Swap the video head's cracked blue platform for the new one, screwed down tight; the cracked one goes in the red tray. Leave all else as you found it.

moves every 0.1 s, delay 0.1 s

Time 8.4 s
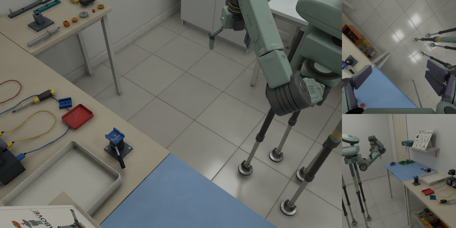C550 R547661467496600503598504517120e578647393

B507459506
B507457506
B507456507
B507456507
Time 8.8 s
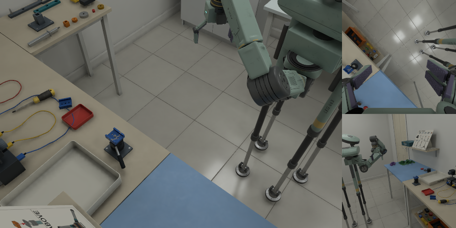C550 R534661476496600503598504519120e566647403

B508456507
B508454507
B508453507
B508453507
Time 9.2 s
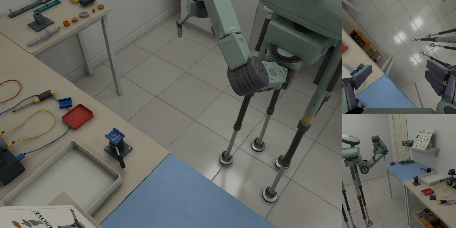C550 R519661486496600503598504521120e553647413

B508452507
B508453507
B508453507
B508453508
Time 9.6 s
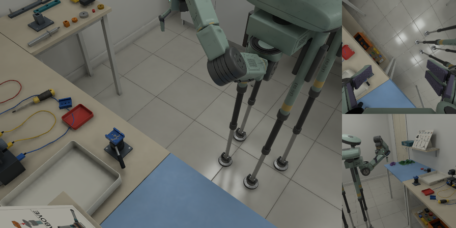C550 R503661496495600503597504523120e539647424

B508453508
B508453507
B508454507
B508453507
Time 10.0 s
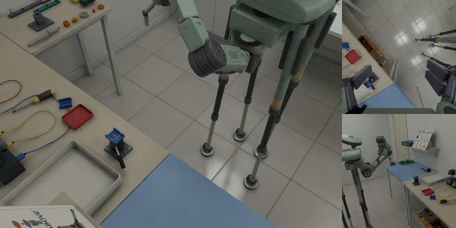C550 R488661505495600503597504525120e524647434

B508454507
B508454507
B508456507
B508457507
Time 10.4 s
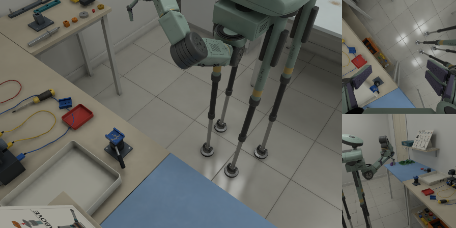C550 R471661514495600503596504527120e511647443

B507458506
B507460506
B507461506
B506463506
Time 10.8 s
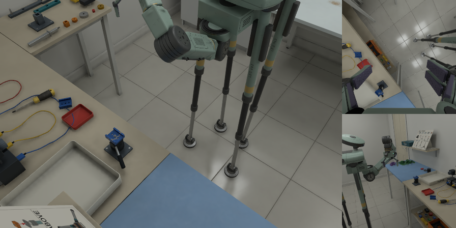C550 R458661521495600503596504529120e498647451

B506464506
B506465505
B506467505
B505468505
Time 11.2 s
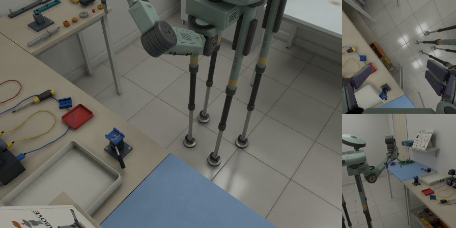C550 R446661527495600502595504530120e487647458

B505471505
B504473504
B504475504
B504477503
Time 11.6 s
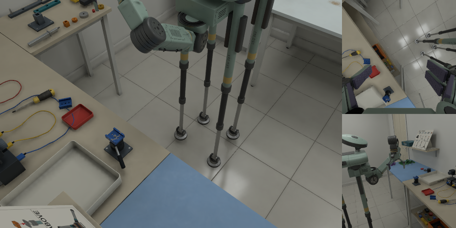C550 R437661532495600502595504532120e478647463

B504479503
B503481503
B503484503
B502486502
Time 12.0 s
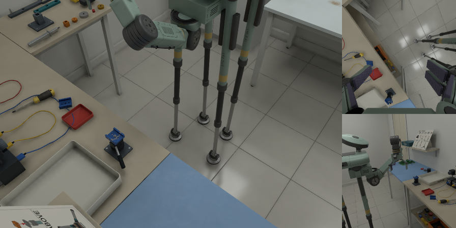C550 R430661535495600502595504532120e472647467

B502488501
B501491501
B501493501
hold
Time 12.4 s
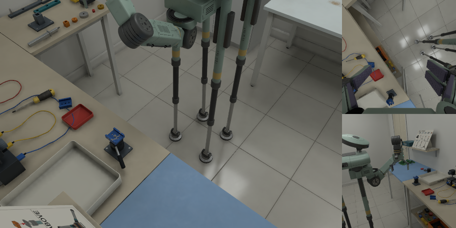C550 R427661537495600502594504533120e469647469

B501498501
hold
hold
hold
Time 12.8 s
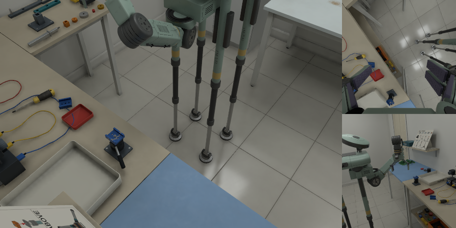C550 R426661536495600502594504533120e469647469

R490508494498504506500
R479518488495509513500
R470525483493513518500
R464529480493515522460e516519479
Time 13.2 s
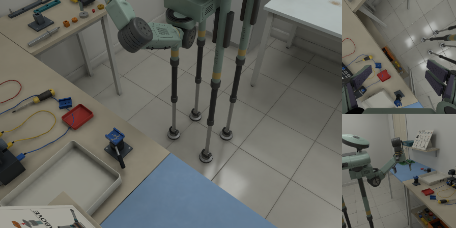C550 R418667532480598498596520521120e468652465

R462530478493515522460e521521477
R463530477492515521460
R462531479492515516460
R463531479491515510460
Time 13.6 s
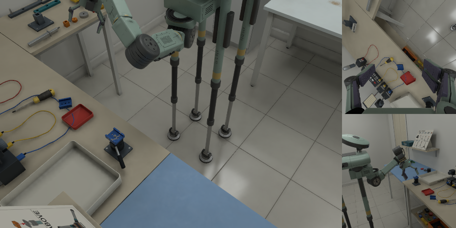C550 R400682522451587495587549494096e475664456

R463532478489515504461
R464531478489515501500
R464532479489514500500
R463532478489514499500
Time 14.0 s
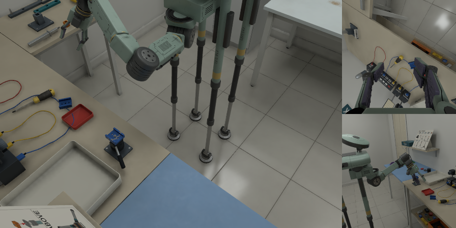C550 R387694514448585492583548471064e473673453

R464532478488514499500
R463532478489515498500e490516501
R464532479492515494500e484515505
R464533479495515488500e478513509
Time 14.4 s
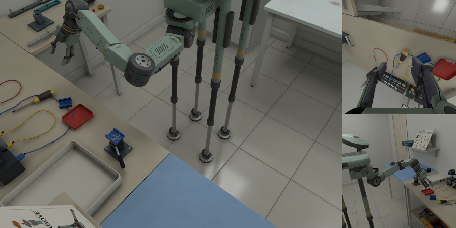C550 R370709503452588491575535444062e468679454

R465533479498515482500e470509516
R466531479499515479500e462505524
R466531480500515478500e457504531
R468529482500515478500e453504539
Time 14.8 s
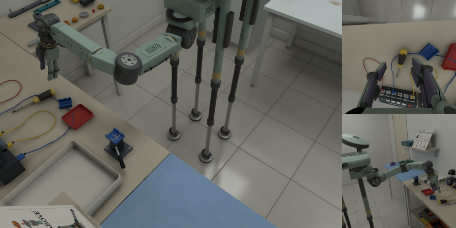C550 R356722495480598498569513428062e453682463

R473525484500513480500
R478521487500511483500
R487512492500506490500
R495504497
